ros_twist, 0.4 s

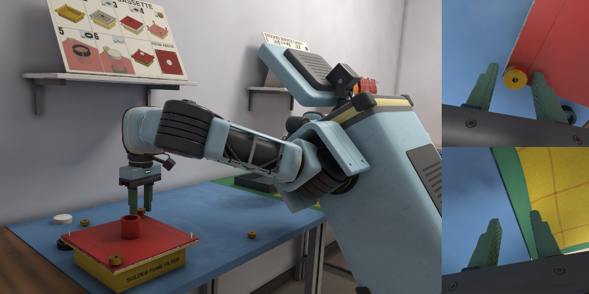R 397 -199 91, 0 -1 -100, -9 -100 1, 35. L 491 437 90, 0 0 -100, -18 98 0, 41. Base. Camera -293 997 410, 66 -74 -15, -74 -67 4

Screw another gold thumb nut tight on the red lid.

right_twist: {linear: {x: 0.000, y: 0.000, z: 0.000}, angular: {x: 0.00, y: 0.00, z: 0.00}}
right_gripper: {position: 0.035}
left_twist: {linear: {x: 0.000, y: 0.000, z: 0.000}, angular: {x: 0.00, y: 0.00, z: 1.80}}
left_gripper: {position: 0.041}
cmd_vel: {linear: {x: 0.000, y: 0.000}, angular: {z: 0.000}}
